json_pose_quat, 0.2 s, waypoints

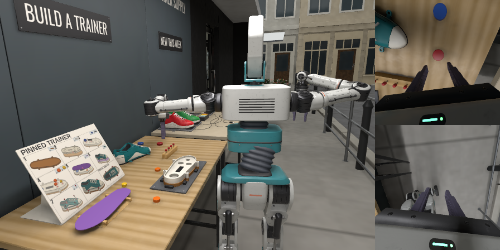R 301 -300 192, 0 0 -100, -38 -92 0, 51. L 326 574 66, 0 0 -100, 98 19 0, 64. Base. Camera -1293 135 526, 96 16 -23, 16 -99 -3
{"right": {"position": [0.301, -0.300, 0.192], "rotation": [0.001, -0.981, 0.196, -0.001], "gripper": 0.051}, "left": {"position": [0.326, 0.574, 0.066], "rotation": [0.001, -0.635, -0.772, 0.001], "gripper": 0.064}, "base": [0.000, 0.000, 0.000]}

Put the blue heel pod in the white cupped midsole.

{"left": {"position": [0.329, 0.625, 0.067], "rotation": [0.001, -0.632, -0.775, 0.001]}}
